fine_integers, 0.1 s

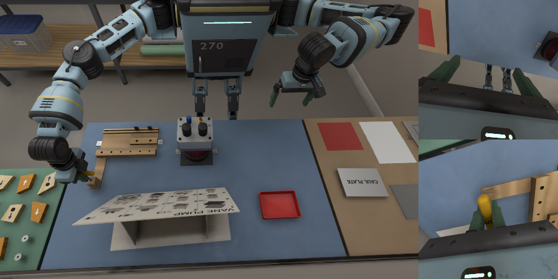R 570 -541 908, 0 0 -100, -100 2 0, 15. L 403 202 1088, 0 0 -100, 0 -100 0, 110. Base. Camera 880 -115 1643, -52 5 -85, 6 100 2
57050,-54141,90770,21979,-22426,70,1485,40270,20179,108842,31386,-16,-47,11000,0,0,0

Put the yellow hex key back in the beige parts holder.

57149,-54139,90636,21997,-22434,50,46,40273,20189,108836,31385,-15,-49,11000,-16,13,-1
